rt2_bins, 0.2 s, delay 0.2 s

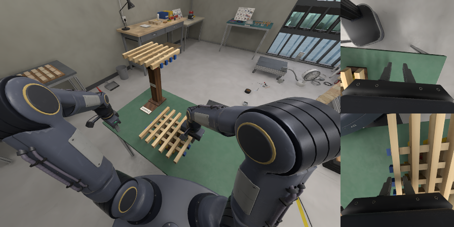R 373 -31 187, 1 0 -100, 41 91 0, 30. L 348 402 206, 0 0 -100, 41 91 0, 30. Base. Camera 49 17 771, 64 13 -76, 20 -98 0

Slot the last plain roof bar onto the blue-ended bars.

0 117 95 129 128 130 128 185 128 128 128 128 128 128 185 128 128 128
